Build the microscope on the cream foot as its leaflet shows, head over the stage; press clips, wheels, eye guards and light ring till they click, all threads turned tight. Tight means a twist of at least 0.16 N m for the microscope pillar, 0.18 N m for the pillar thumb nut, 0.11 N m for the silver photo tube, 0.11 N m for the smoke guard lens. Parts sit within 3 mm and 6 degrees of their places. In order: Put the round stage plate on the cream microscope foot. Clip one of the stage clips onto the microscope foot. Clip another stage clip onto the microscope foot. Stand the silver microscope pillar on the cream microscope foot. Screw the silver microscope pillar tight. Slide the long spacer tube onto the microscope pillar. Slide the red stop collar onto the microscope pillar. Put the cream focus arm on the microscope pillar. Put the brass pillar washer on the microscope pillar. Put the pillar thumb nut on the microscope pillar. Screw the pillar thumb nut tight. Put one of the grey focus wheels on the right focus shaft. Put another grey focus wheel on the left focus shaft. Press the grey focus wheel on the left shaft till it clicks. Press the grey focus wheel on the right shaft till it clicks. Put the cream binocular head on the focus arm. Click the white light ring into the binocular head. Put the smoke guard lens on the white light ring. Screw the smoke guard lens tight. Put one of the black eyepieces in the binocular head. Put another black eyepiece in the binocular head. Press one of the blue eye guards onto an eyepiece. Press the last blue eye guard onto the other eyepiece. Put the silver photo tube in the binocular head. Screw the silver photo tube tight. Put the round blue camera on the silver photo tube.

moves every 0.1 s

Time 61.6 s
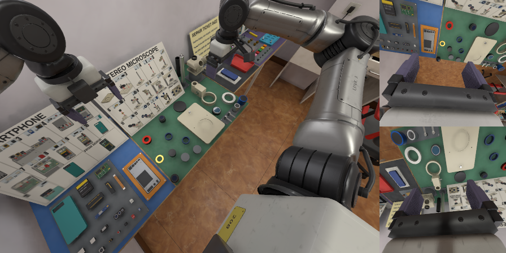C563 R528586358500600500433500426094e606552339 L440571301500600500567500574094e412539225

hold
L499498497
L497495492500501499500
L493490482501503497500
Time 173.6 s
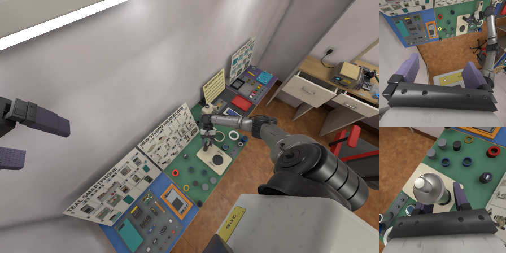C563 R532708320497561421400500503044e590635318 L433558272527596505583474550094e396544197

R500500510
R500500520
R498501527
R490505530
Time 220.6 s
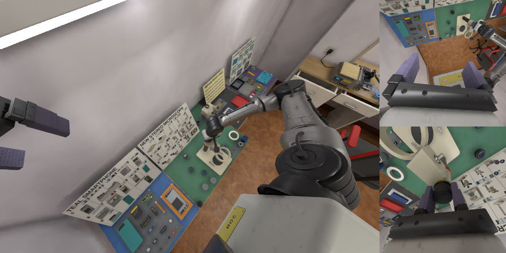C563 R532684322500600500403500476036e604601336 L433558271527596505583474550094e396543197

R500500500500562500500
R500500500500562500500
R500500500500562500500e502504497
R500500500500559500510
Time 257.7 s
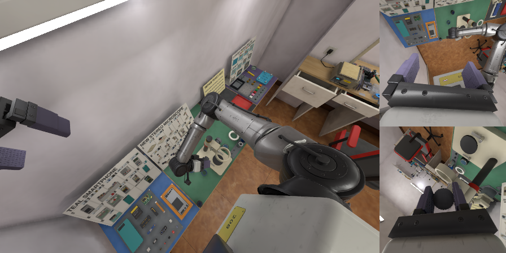C563 R525684289582553519444571543040e530614333 L433558272527596505583474550094e396544197

R510536532506505496500e503504499
R515537528
R513526520
R509514512e512507501
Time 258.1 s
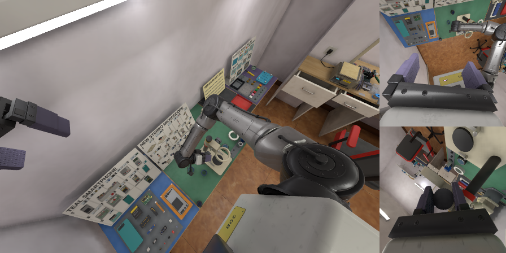C563 R530696299584551519447571546040e533616333 L433558271527596505583474550094e396544197

R504505505e508504501
R502501501500500500500e504502500
hold
hold
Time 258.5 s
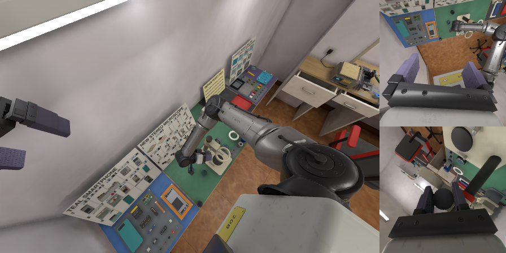C563 R531697300584551519447571546040e535617333 L433558272527596505583474550094e396544197

hold
R500500500
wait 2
R501500502
R502500503
R503500505
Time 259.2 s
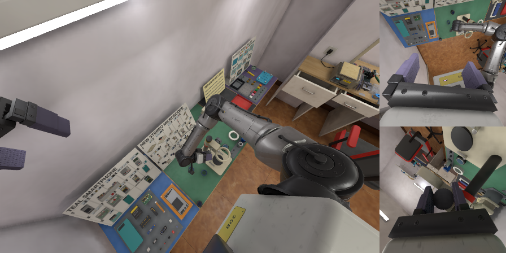C563 R532697301584551519447571546040e535617333 L433558272527596505583474550094e396544197

R504499505
R503499504
R502500502
hold
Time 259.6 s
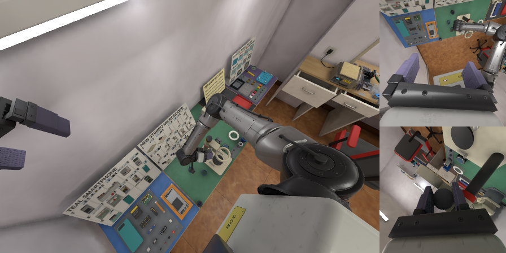C563 R533697302584551519447571546040e537616334 L433558271527596505583474550094e396544197

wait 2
R501500501
R502500502
R503500504
R505500505
R504500504
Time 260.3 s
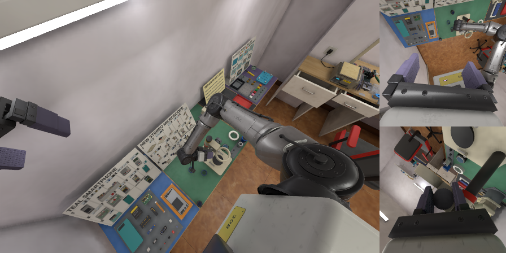C563 R534697303584551519447571546040e538616334 L433558272527596505583474550094e396544197

R502500502
hold
hold
R500500500500501500511
hold
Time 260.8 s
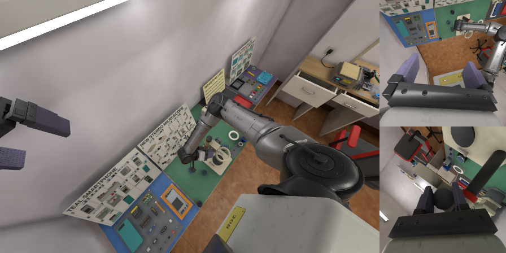C563 R534697304584551519447571546040e538616335 L433558272527596505583474550094e396544197

hold
hold
hold
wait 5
R496497499
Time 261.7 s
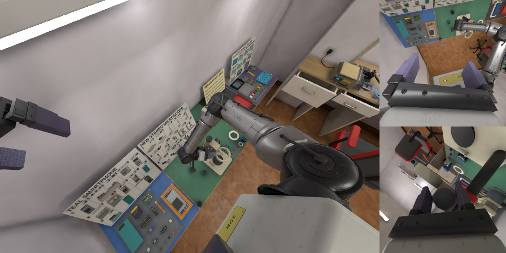C563 R534697304584551518447571547051e538616335 L433558272527596505583474550094e396544197

R492495498
R484490495
R479486490498499500500
R476482480492498502500
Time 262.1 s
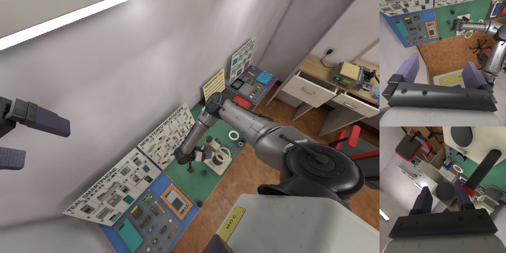C563 R529693302584551518447571546051e535615334 L433558272527596505583474550094e396544197

R477481469484497505539
R481480460475495508500e496494502
R485479457468493511500e503493505
R488479464464492514500e513491510
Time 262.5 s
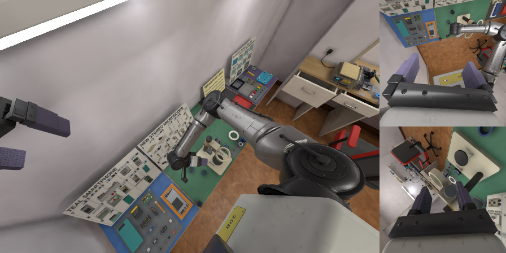C563 R520685287577564505436575518059e533613335 L433558271527596505583474550094e396543197

R492480473463491517500
R495483484466490521500
R499485493469489525500
R504489506475487528500
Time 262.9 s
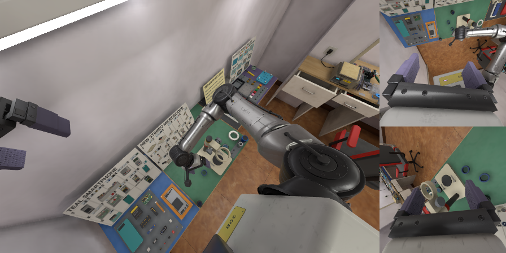C563 R517677279556580480418551475090e545608341 L433558271527596505583474550094e396544197

R509493517482485531500
R516498529492483533500
R522503539500481532500
R528508547508479527500e570473502
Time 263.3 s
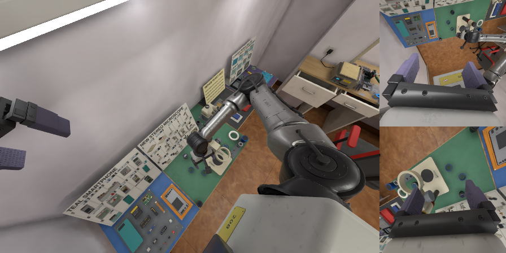C563 R523676290522595477415507448090e573600346 L433558272527596505583474550094e396544197

R530511550513479522500e563475496
R528514545513481516500e550482492
R524515536511485510500e535488492
R515514523508491505500
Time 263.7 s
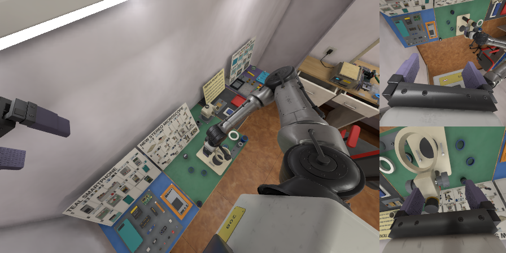C563 R535681308501600496431498427090e594591343 L433558271527596505583474550094e396544197

R507510511
R502506503502499500500
hold
R500500500500500500500
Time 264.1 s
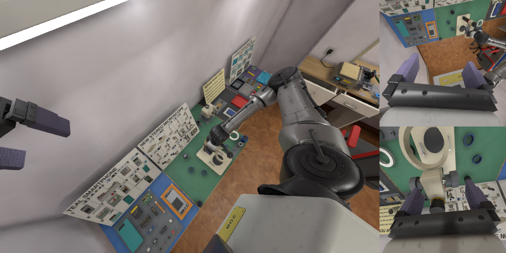C563 R537684311500600501434500425090e596591343 L433558271527596505583474550094e396544197

hold
hold
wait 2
R500502501
R500506501
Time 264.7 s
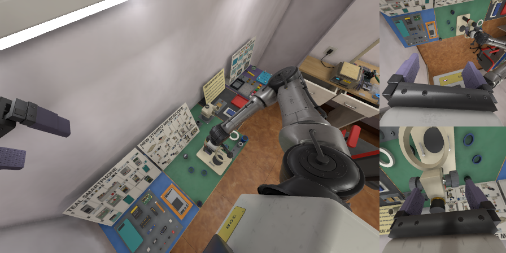C563 R537684311500600500434500425090e596591343 L433558272527596505583474550094e396544197

R500511501
R500514501
R500513502
R500509501
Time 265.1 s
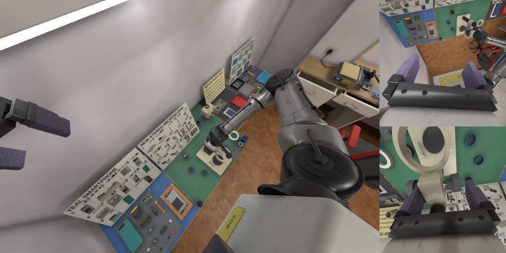C563 R537689311500600500434500425090e594594343 L433558271527596505583474550094e396544197

R500505500
hold
R500500500
hold
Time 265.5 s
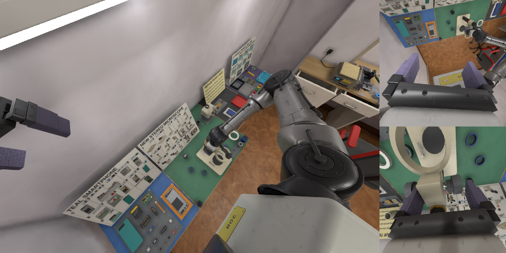C563 R537691311500600500434500425090e594595343 L433558272527596505583474550094e396544197

R500500500500500500470
R501500501
hold
R501500501
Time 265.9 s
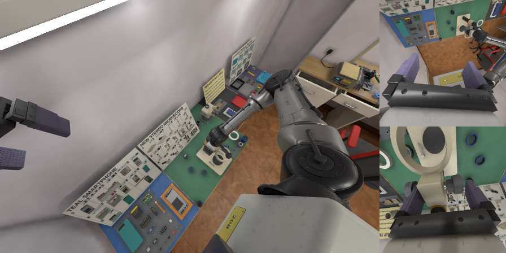C563 R537691312500600500434500425090e594594343 L433558271527596505583474550094e396544197

hold
hold
hold
hold
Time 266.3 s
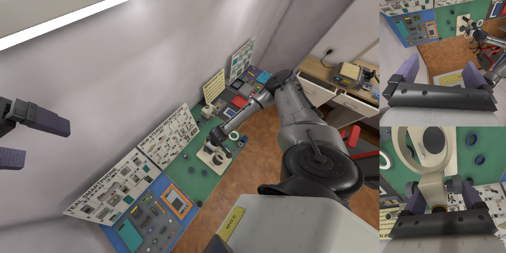C563 R537691312500600500434499425077e594594342 L433558272527596505583474550094e396544197

hold
hold
hold
R499501499501499499510
R499500499501499499507
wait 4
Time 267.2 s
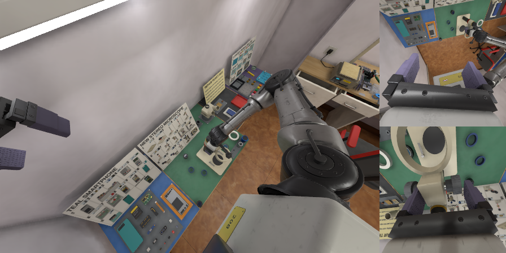C563 R537691312500600500434500425084e594594343 L433558271527596505583474550094e396544197

R501500501500500500500
hold
hold
hold
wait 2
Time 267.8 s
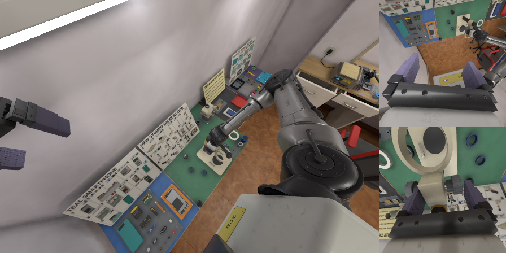C563 R537691312500600500434500425084e594594343 L433558272527596505583474550094e396544197

R499495500
R500489500
R503484504
R507483508500500500507
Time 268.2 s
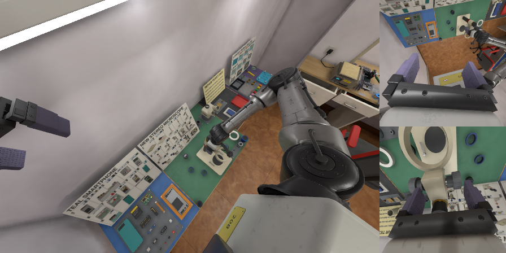C563 R538686313500600500434500425084e596592342 L433558271527596505583474550094e396544197

R512489514
R515498517
R513510514
R507517507
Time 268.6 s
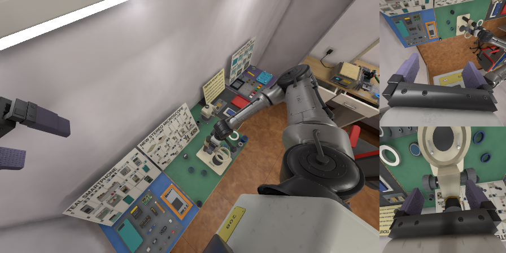C563 R543686318500600500434500425091e602588341 L433558272527596505583474550094e396544197

R502517502
R500512500e492505502
R500506500e494500503
Re497500501
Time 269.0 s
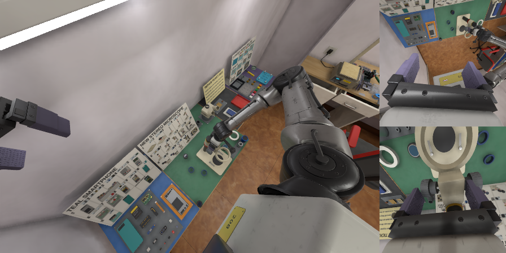C563 R543691319500600500434500425091e600590341 L433558271527596505583474550094e396544197

hold
R501500500
R500500500500500500469
R499500499
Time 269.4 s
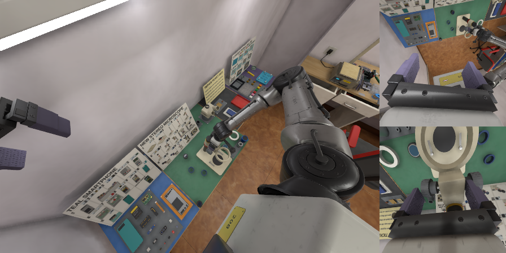C563 R543691319500600500434500425090e600590341 L433558272527596505583474550094e396544197

R498500498
hold
hold
hold
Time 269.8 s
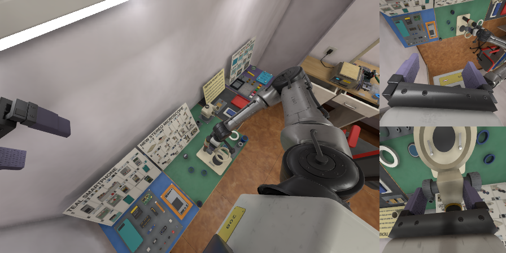C563 R543691318500600501434501425077e599591341 L433558271527596505583474550094e396544197

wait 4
R499501500499499501510
R499501500499499501507
hold
hold
hold
R500500499
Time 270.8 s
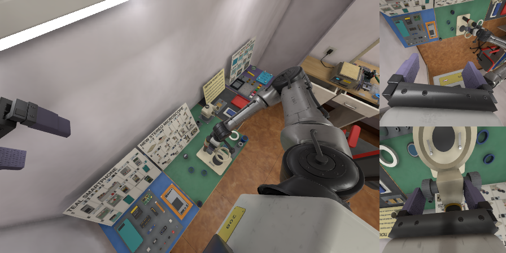C563 R543691318500600500434500425084e599591341 L433558271527596505583474550094e396544197

R501500499500500500500
hold
R500500500
hold
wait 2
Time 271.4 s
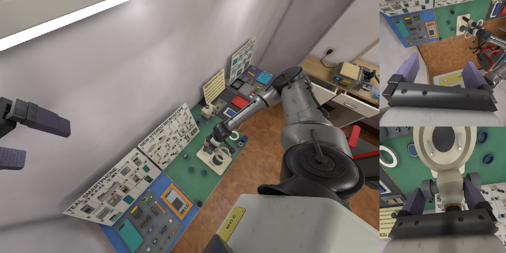C563 R543691318500600500434500425084e600591341 L433558272527596505583474550094e396544197

R500495500
R500490501
R499480503
R499472507500502500500
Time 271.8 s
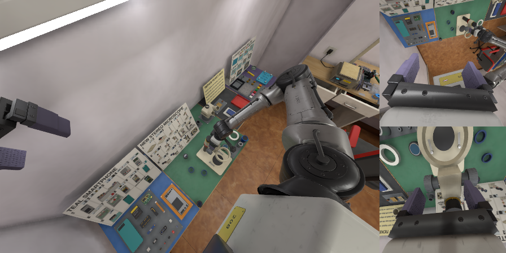C563 R543687319500600500434500425084e602588341 L433558271527596505583474550094e396544197

R498466518500507500500
R496465532500512500460
R495469545500520500500
R495476554501526499500
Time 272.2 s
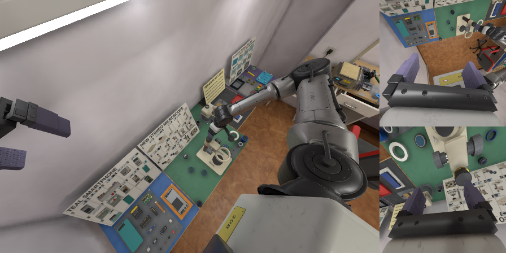C563 R541672333500600500419500441081e609581339 L433558271527596505583474550094e396544197

R495485560501531499500
R494492562502532500500
R495500563502533500500
R496506562501532500500e482502509
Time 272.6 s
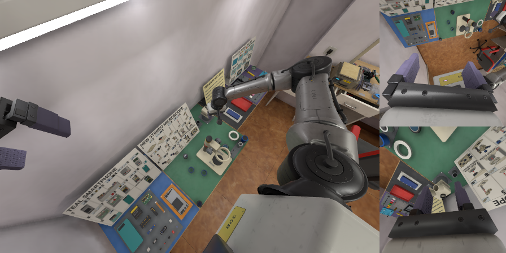C563 R539669359501600502401502483045e607579340 L433558271527596505583474550094e396544197

R496512561501532500500e475506511
R496517560501532501500e472509511
R496524557500532501500
R497530555500531501500
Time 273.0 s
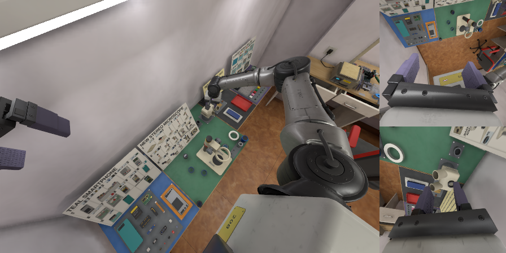C563 R538677383501600500404501529044e595583345 L433558272527596505583474550094e396544197

R497537550500530501500
R498543543500527500500
R498544533500522500500
R498541523501516500500
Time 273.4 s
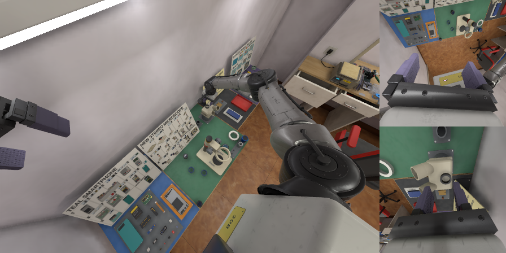C563 R537691399500600499419500558044e577597346 L433558272527596505583474550094e396543197

R500531512501509500500
R501520505501504499500
R501509502
R500504500
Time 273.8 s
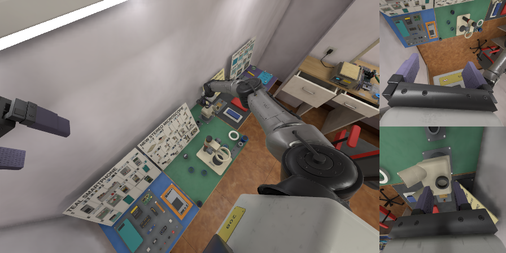C563 R537700402500600500425500566044e568605344 L433558272527596505583474550094e396543197

hold
R500501499500500500500
R500500500
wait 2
R501505500
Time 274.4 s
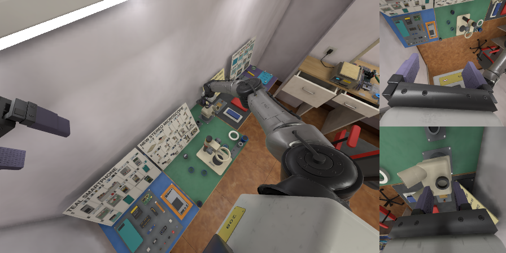C563 R537700402500600500425500566044e568606344 L433558272527596505583474550094e396544197

R501510500
R501517500
R500520500500501501500
R500518500
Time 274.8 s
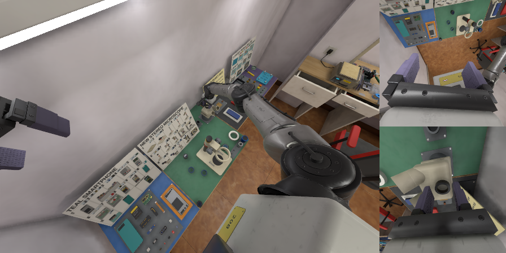C563 R538706402500600500425500566044e562612341 L433558271527596505583474550094e396544197

R500512500
hold
hold
hold
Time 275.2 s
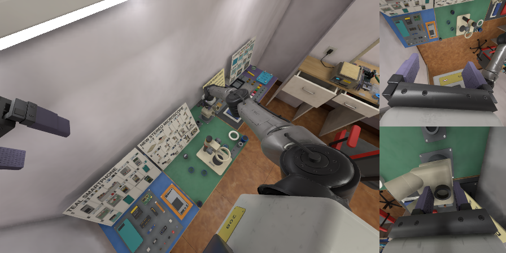C563 R538709402500600500425500566044e558615339 L433558272527596505583474550094e396543197

R500500500500500500476
hold
hold
hold
hold
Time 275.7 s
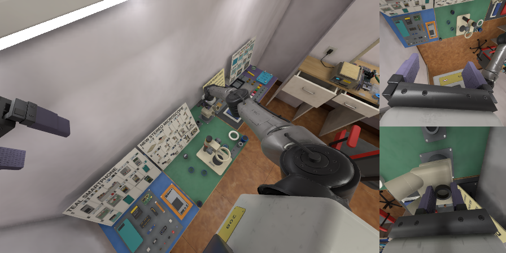C563 R538709402500600500425500566034e558615339 L433558272527596505583474550094e396544197

hold
hold
hold
R500495500
R500489500
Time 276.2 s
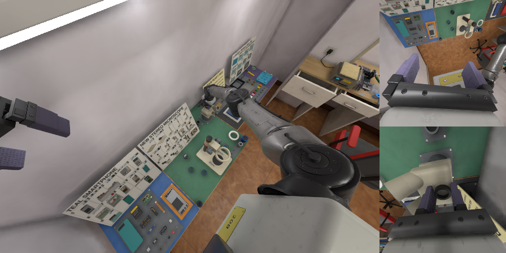C563 R537709402499600500425500566034e559615339 L433558271527596505583474550094e396544197

R500476502e524472515
R501464502
R501458501
R501453497497500500500
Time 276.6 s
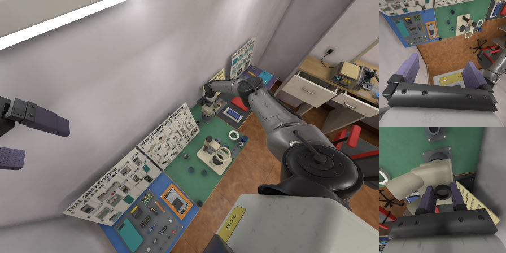C563 R538698402500600500425499566034e570603345 L433558271527596505583474550094e396543197

R498450487491501502500
R495448478486502503500
R491449465483501504500
R488449457484500505500e530473501
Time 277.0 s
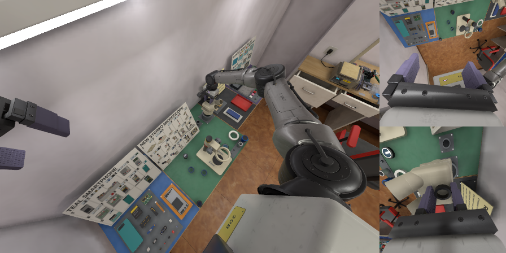C563 R536679392496599484426508567034e583590347 L433558271527596505583474550094e396543197

R488450457492499503500e532471498
R491449462503498499500e534471495
R496447470513498496500e535473492
R500446478517499495500e533478490
